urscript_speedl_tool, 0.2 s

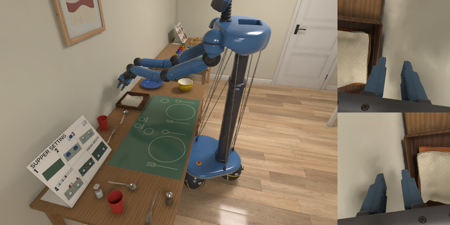R -383 785 1676, -52 84 14, 81 54 -21, 28. L -421 784 1532, -53 84 14, -81 -55 21, 27. Base. Camera 1719, 0 56 83, 100 1 0

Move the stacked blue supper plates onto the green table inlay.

speedl(in_tool([0.000, 0.000, 0.000, 0.00, 0.00, 0.00]), a=5) # right
rq_move(180) # right
speedl(in_tool([-0.001, -0.003, -0.001, 0.00, 0.00, 0.00]), a=5) # left
rq_move(180) # left
set_base([0.000, 0.000, 0.00])
